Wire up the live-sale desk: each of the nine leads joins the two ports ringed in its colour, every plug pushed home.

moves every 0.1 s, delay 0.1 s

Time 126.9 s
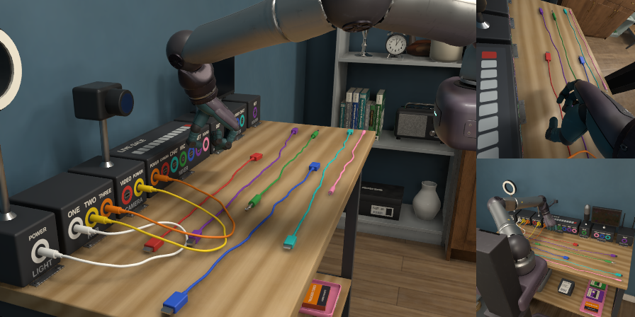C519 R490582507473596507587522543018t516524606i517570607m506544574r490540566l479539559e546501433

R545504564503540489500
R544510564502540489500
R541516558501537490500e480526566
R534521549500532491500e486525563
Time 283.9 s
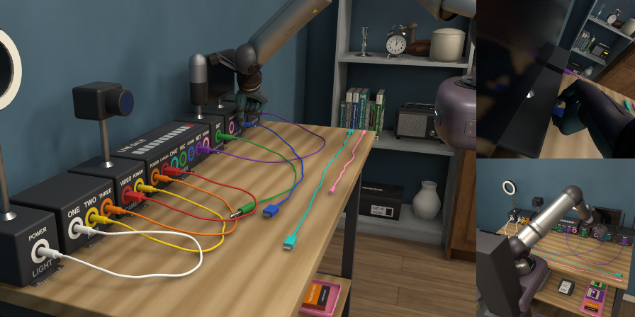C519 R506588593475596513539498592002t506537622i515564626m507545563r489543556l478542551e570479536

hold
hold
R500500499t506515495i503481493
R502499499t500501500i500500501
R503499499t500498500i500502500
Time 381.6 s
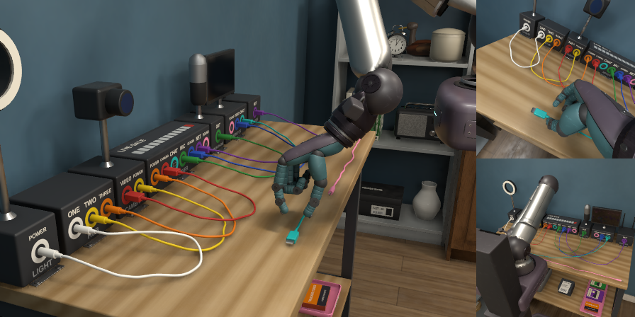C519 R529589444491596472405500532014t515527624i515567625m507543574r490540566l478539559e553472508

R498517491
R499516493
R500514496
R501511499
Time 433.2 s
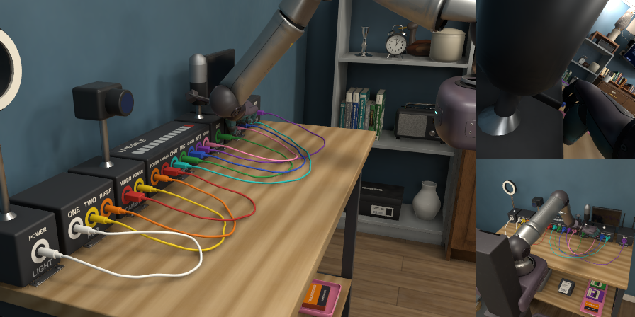C519 R503592584499587549533454582000t513537605i519555608m507545563r490543556l478542551e550493520

hold
hold
R496499500t505513493i503486491
R499498500t502505498i501495497
R501498500t500499500i500501500
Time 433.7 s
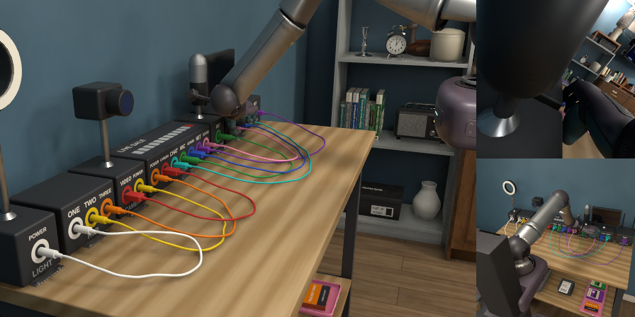C519 R503592584498588548533455583000t513537605i519555609m507545563r490543556l478542551e550492520

R503498499t500497500i500503500
R502493494499500500500t500495501i500504500
R502485487497500501500t502490501i499510499m500499505r500498504l501498502
R509475477495500502500t503495501m500500506r500499503l500499503
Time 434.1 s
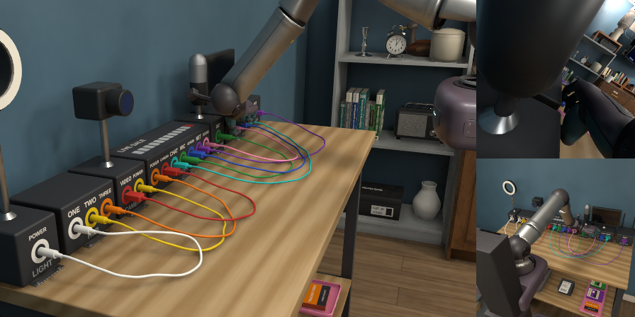C519 R502592584498588548532455583003t513534606i518558609m507545563r490543556l478542551e551491520

R520469468492500502500t503498500i499504499m500500506r500498507l501498506
R531466459490501502500t502501500m499500506r500500504
R537465452489501502500r500500504l501500502
R541466447489501502500t501500500m500499504r500500502l500500502
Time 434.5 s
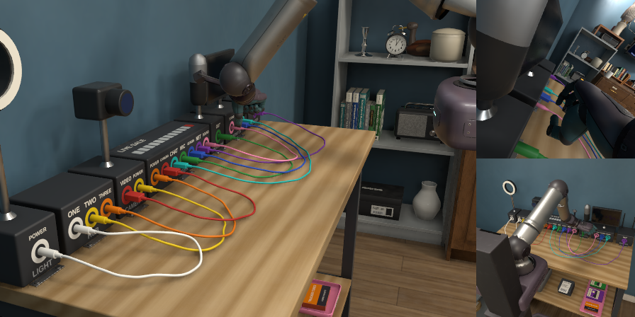C519 R509581572496592540534464587011t517529606i517565608m506544572r490541563l479539557e556477519

R542467445488500503500m500500502r500500502
R543467444488500503500m500500501
R543467444488500503500r500499501l501500501
R543467445488501502500r500499501l501500501
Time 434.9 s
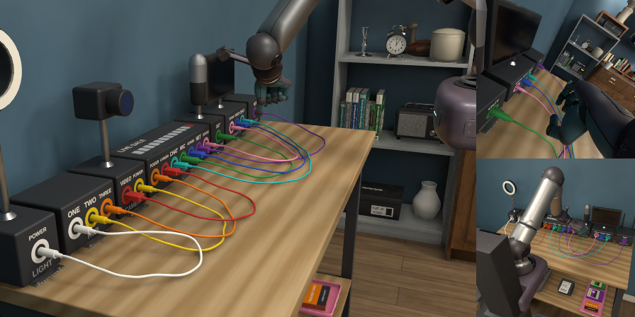C519 R520572556493595529535475590011t517529606i517565608m506544574r490541565l478539558e568458514

R543467445488501502500
R543467445488501502500r500500501
R541468446488500503500
R537472452489500502500
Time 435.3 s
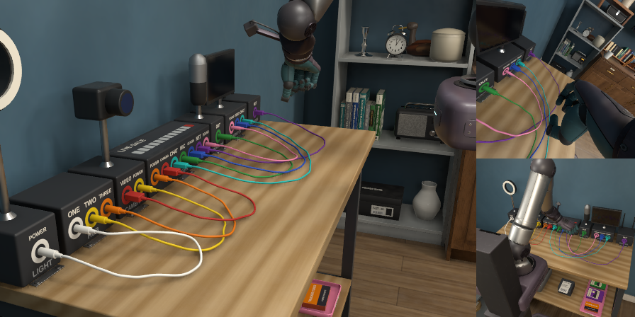C519 R536560535489598515536490593011t517529606i517565608m506544574r490540566l479539559e583443506

R531477460491500502500
R520485474
hold
R504498496
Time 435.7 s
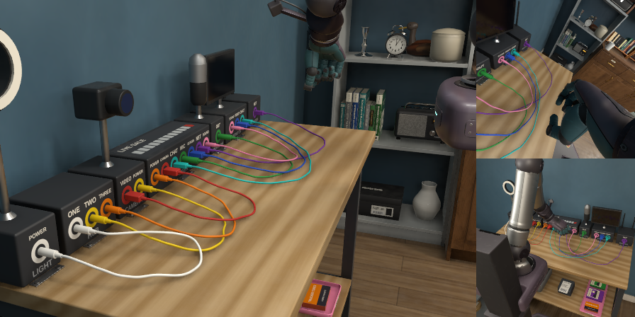C519 R545552522487599506536499593011t517529606i517565608m506544574r490540566l479539559e598433496

hold
R501500500499500500500
hold
R501499500
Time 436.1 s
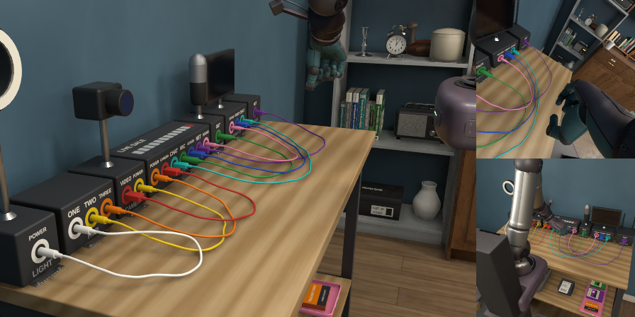C519 R545552521487599505536500593011t517529606i517565608m506544574r490540566l479539559e599433495

hold
hold
hold
hold
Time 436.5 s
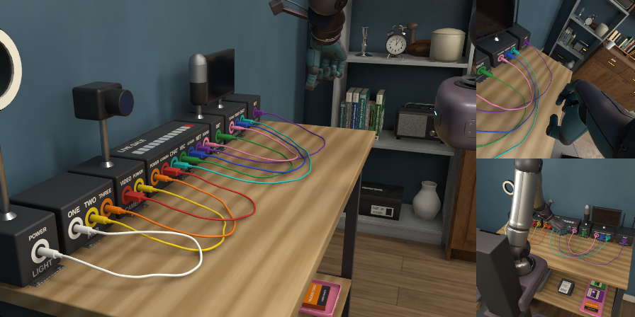C519 R545552521487599505536500593011t517529606i517565608m506544574r490540566l479539559e599433495

hold
hold
hold
hold
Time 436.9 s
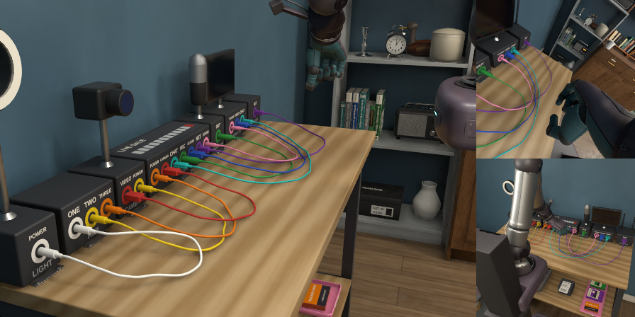C519 R545552521487599505536500593011t517529606i517565608m506544574r490540566l479539559e599433495

done
